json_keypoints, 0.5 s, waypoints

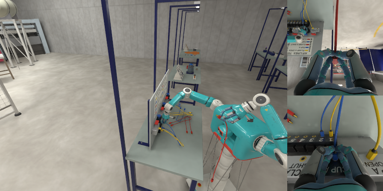R 548 -383 210, 15 -8 -98, 96 25 13, 12, tips 0 -8 123, 7 0 122, 0 17 123, -16 0 123. L 378 196 681, 60 -32 -73, -12 87 -48, 11, tips 0 8 120, 9 0 122, 0 -17 123, -16 0 123. Base. Camera 964 784 1230, -14 -86 -48, -98 18 -2
{"right": {"points": [529.5, -373.5, 327.9, 532.8, -387.0, 207.7, 563.1, -379.0, 211.8], "thumb": [0.0, -8.3, 123.2], "index": [7.4, 0.0, 122.3], "middle": [0.0, 16.7, 122.7], "ring": [-16.3, 0.0, 122.9]}, "left": {"points": [305.6, 234.4, 768.3, 375.9, 209.1, 673.1, 379.6, 182.1, 688.1], "thumb": [0.0, 7.9, 120.2], "index": [8.9, 0.0, 121.7], "middle": [0.0, -16.6, 122.8], "ring": [-16.4, 0.0, 122.7]}, "base": [0.0, 0.0, 0.000]}

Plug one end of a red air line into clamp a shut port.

{"right": {"points": [528.3, -372.4, 327.3, 536.7, -384.2, 207.8, 555.9, -379.1, 210.3], "thumb": [0.0, -3.3, 116.2], "index": [-2.6, 0.0, 112.3], "middle": [0.0, 0.7, 112.6], "ring": [-0.3, 0.0, 112.9]}, "left": {"points": [303.8, 234.7, 768.9, 374.9, 204.5, 676.4, 377.3, 187.2, 686.1], "thumb": [0.0, -16.4, 99.9], "index": [-27.6, 0.0, 84.9], "middle": [0.0, 23.2, 86.7], "ring": [23.4, 0.0, 87.5]}, "base": [-0.2, 0.0, 0.000]}
